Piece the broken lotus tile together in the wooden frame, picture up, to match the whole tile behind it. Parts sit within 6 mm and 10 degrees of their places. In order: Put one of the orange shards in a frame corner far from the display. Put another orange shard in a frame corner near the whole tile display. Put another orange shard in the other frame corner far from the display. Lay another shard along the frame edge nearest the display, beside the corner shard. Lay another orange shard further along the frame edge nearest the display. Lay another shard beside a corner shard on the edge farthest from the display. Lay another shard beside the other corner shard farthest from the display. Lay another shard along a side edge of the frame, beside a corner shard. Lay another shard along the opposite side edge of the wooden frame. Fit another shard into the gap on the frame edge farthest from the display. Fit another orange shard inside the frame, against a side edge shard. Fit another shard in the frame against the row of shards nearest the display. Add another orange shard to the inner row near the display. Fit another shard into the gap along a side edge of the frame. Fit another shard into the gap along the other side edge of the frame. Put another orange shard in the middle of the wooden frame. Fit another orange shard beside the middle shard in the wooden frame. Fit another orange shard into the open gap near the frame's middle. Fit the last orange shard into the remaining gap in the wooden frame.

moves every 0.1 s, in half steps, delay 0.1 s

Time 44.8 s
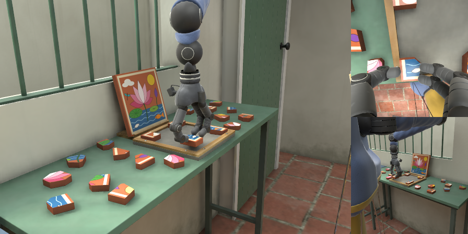C517 R509588478502600501567498574040t500469659i515532660m485531660e529460573

R503506499
R503508499
R502506496
R503506493
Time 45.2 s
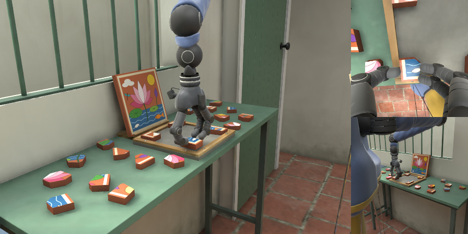C517 R509591478502600501567498574040t500469659i515532660m485531660e529461572

R503504493
R504504495
hold
hold
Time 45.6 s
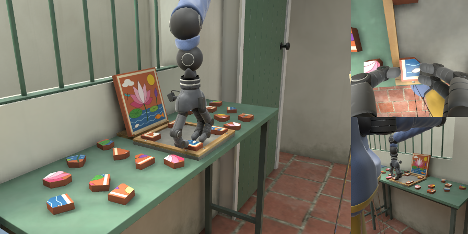C517 R509593477502600501567498574040t500469659i515532660m485531660e528462571

R501496498
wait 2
Rt500508496i500494498
R503496499t500504498i500497499m500498499
Rt500499500i500501500m500501500
R503494499t500498500i500502500m500502500
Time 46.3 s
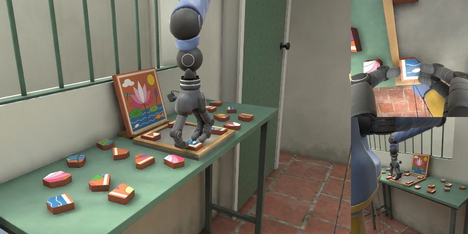C517 R509593477502600501567498574040t500469659i515532660m485531660e528462571

R503488499t500496500i500503501m500503500
R499482497t500494503i500505504m500505503
R488472497499498502500i500504503
R472464494t500497502
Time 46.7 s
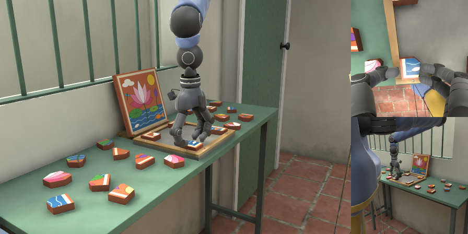C517 R509591477502600501567498574046t500465659i515535661m485534661e529461572

R449466492498496504500m500501501e499478493
R426476489498494504500e493482486
R407488487499492502500e484492471
R393492485501490503500
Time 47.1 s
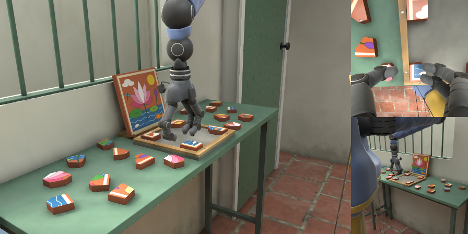C517 R499585476500600500564500577052t500463661i515537663m485537663e528457570

R388496485501490503500t500499501
R388498485499490502500
R392502487499490502500
R400506488501492503500e473504442
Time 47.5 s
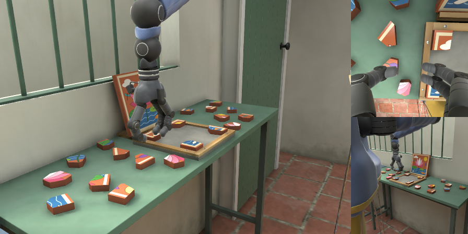C517 R475585473501600500559500581052t500462662i515537663m485537663e523457561

R417512489501492503500
R434514490501494503500
R459514495501496503500
R477508496
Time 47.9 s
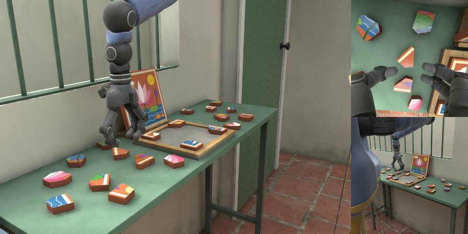C517 R457587471501600500554500584053t500462662i515537663m485537663e518458550

R492502499
hold
hold
hold
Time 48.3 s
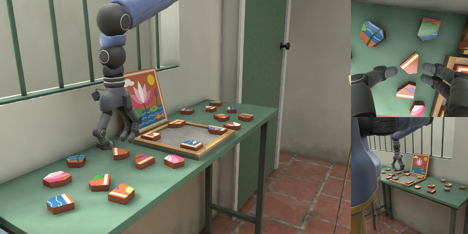C517 R453589471500600500553500585053t500462662i515537663m485537663e517459548

hold
R502514495
R501528494
R502532495
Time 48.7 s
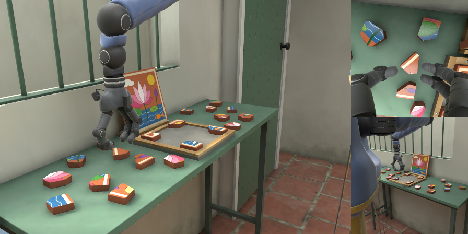C517 R453590471500600500553500585053t500462662i515537663m485537663e517460547

R502524496
R503514497
hold
hold
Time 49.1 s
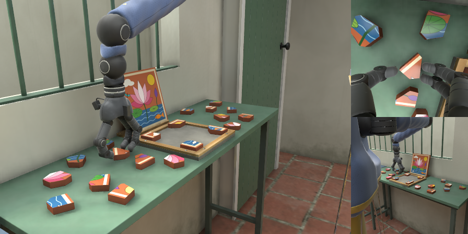C517 R453596470500600500553500585053t500462662i515537663m485537663e516463546

hold
hold
Rt500504497i500496497m500496497
Rt500505497i500495497m500495497
Rt500504497
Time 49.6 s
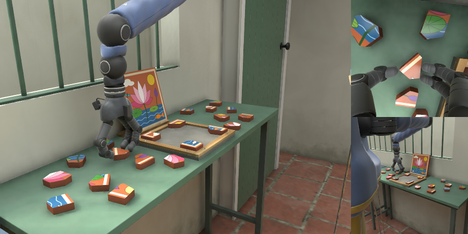C517 R453596470500600500553500585049t500464661i515535662m485535662e516463546

Ri500496499m500496499
Rt500501499i500496499m500496499
Rt500501500i500496500
Rt500499501i500499499m500499499
Rt500503500i500497499m500497499
Rt500506498i500495498m500495498
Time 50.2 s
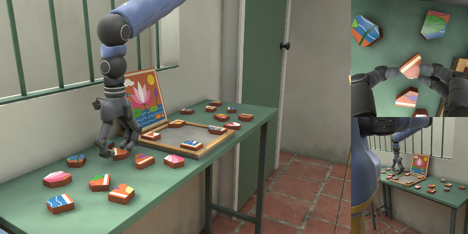C517 R453596470500600500553500585043t500465659i515530660m485530660e516463546

Rt500507498
Rt500507496i500494498
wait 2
R503494499t500507497
hold
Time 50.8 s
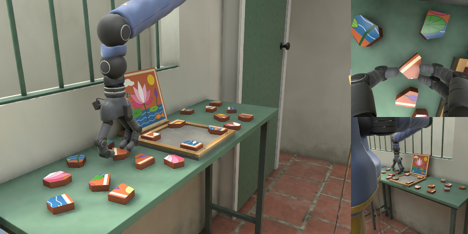C517 R453596470500600500553500585043t500465659i515530660m485530660e516463546

R501490498
R502484501
R510472511500504500500
R521462527500512500500
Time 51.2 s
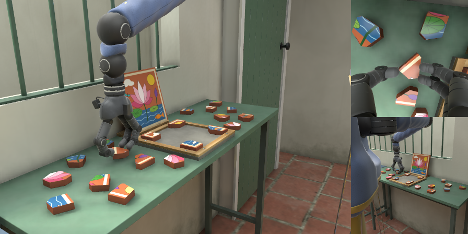C517 R453595471500600500553500585043t500465659i515530660m485530660e516462547

R534458546500524500500
R547460567500532500500
R558468585501540498500e544492592
R566476597499546497500e556496604
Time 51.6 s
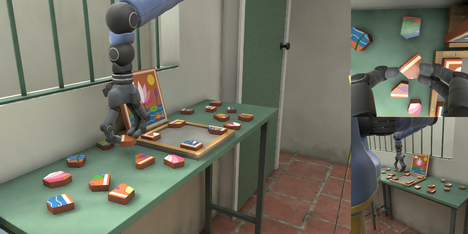C517 R460587480499600500565500576043t500465659i515530660m485530660e522459559

R571488602499550497500e560504601
R571496602501548498500e566512602
R566496597501548498500e565510590
R564500592501544498500e565512584
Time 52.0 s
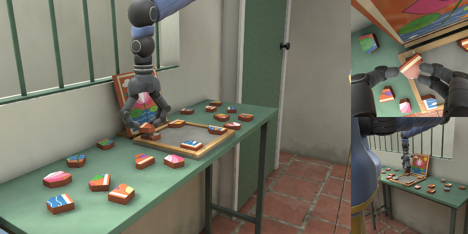C517 R473584501499600500587501549043t500465659i515530660m485530660e535458581

R553498576500538500500
R543504561501530498500
R529506539501520498500
R515504520501510498500
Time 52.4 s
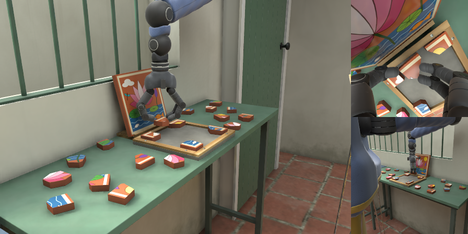C517 R485585517500600500597501523043t500465659i515530660m485530660e548461596

R507502508
hold
hold
hold
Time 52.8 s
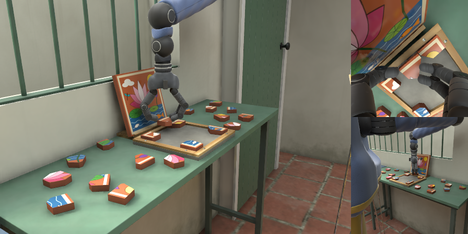C517 R487586520500600500598500518043t500465659i515530660m485530660e550461599

hold
R503498497
R504502495
R503506493503502499500
R503508493
R502508495
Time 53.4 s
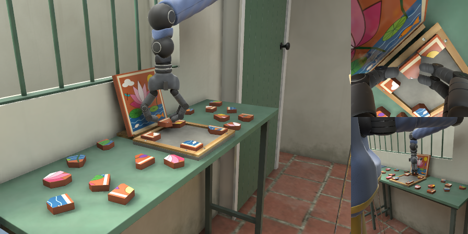C517 R487587520501600500598499518043t500465659i515530660m485530660e549462598

R504508500
R504506502
R504506502
R503508499
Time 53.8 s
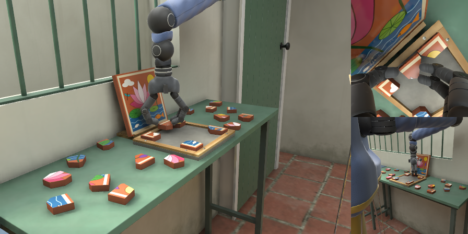C517 R487590520501600501598499518043t500465659i515530660m485530660e548463597

R503508499
R502506501
R499504502
R499502502
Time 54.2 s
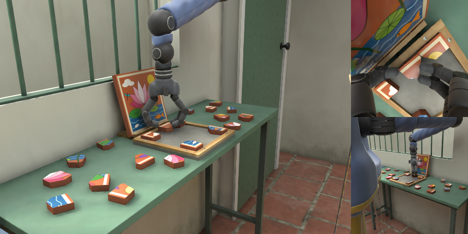C517 R487592520501600501598499518043t500465659i515530660m485530660e548464597

R501502498
hold
hold
hold
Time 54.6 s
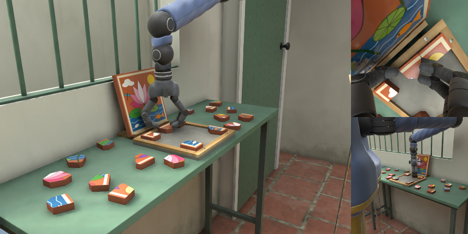C517 R487593520501600501598499518043t500465659i515530660m485530660e548465597

R503496499
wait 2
R501494498i500495499m500496500
Rt500503499i500498500m500498500
R503492499t500499501i500501500m500501500
R503490499t500498503i500502499m500502499
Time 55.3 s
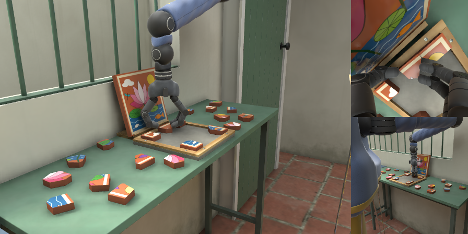C517 R487593520501600501598499518043t500466659i515531661m485531661e548465597

R503486499t500497504i500503499m500503499
R504480500500498500500t500499501i500505502m500505502
R512470512500494500500t500500499e517486516
R520464529499490502500e533482530
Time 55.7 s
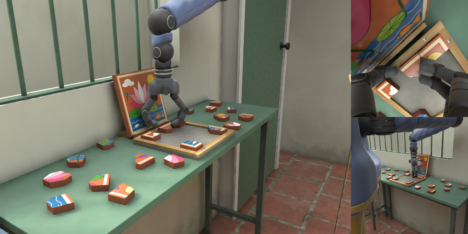C517 R487590521501600501598499518048t500463662i515533660m485533660e549464598

R535470553499484502500e553488548
R549482572499476502500t500499500e570498560
R559492592500468500500e588502572
R569496605500464500500
